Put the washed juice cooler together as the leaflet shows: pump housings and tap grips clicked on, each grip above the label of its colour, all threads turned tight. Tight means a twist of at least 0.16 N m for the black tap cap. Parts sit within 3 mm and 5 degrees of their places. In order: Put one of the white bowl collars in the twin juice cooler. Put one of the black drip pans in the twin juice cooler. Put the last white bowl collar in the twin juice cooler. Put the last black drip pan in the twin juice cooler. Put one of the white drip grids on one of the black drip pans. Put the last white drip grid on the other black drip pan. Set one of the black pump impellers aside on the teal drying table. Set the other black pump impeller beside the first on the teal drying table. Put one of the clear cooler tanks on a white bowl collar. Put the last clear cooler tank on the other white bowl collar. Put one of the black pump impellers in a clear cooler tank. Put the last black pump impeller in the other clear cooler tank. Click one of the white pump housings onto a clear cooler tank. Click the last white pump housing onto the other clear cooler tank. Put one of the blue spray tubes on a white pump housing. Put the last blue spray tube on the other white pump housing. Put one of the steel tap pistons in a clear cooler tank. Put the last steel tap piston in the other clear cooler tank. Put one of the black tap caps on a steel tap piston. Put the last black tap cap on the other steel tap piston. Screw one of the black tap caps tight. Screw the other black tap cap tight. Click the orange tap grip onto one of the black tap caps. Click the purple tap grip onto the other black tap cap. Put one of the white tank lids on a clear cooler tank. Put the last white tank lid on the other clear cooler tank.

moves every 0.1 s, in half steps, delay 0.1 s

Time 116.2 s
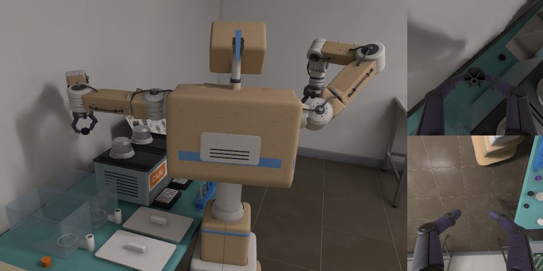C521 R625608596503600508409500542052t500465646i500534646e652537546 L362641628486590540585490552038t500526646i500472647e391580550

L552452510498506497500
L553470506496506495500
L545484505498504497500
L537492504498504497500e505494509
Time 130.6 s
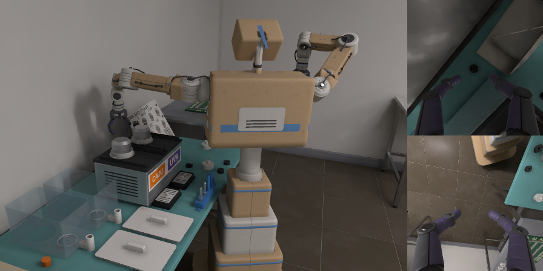C521 R635608691501600509402499520052t500465646i500534646e673536649 L391665677494598520592498540052t500535646i500466647e422577619

L502552493497504500500
L502554493497504500500
L503554490497504500500
L501552492
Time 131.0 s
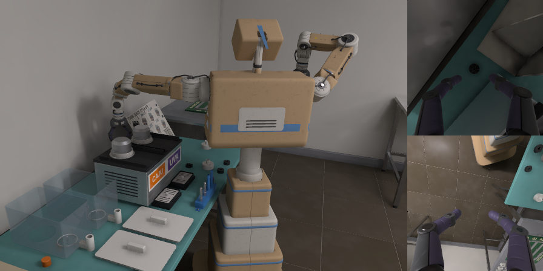C521 R635608691501600509402499520052t500465646i500534646e673536649 L391677676495598517593498537052t500535646i500466647e424583623

L502552493500502500500
L502552493498504501500
L502552493
L503548495
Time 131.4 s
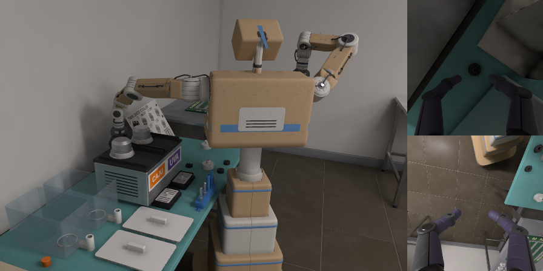C521 R635608691501600509402499520052t500465646i500534646e673536649 L391690675496599516594498535052t500535646i500466647e427590628

L503534495
L503512498501502502500
L502498499
hold
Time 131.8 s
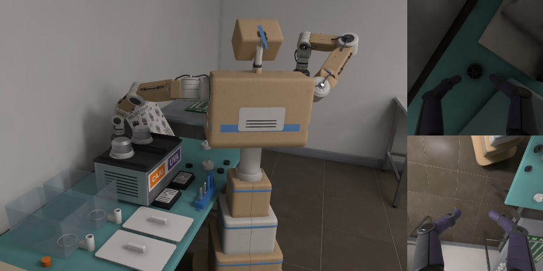C521 R635608691501600509402500520052t500465646i500534646e673536649 L391698674496599515594499534052t500535646i500466647e429596630

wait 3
L500494497
hold
hold
L503498498
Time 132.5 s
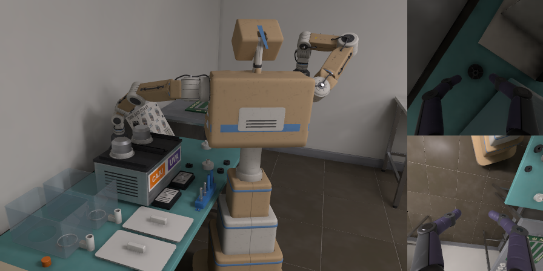C521 R635608691501600509402500520052t500465646i500534646e673536649 L391697674495599516594499534052t500535646i500466647e429596630

L504512499500502500500
L506528498498504501500
L506536498500504503500
L503536498
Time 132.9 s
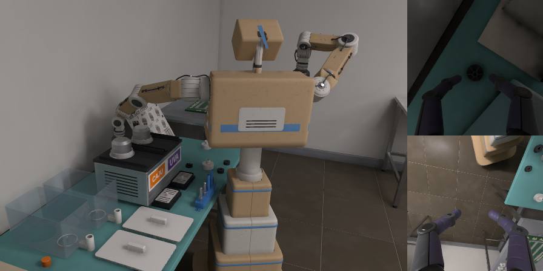C521 R635608691501600509402500520052t500465646i500534646e673536649 L391702674495599515595500532052t500535646i500466647e431600631

L503534498
L502528499
L502516499
hold
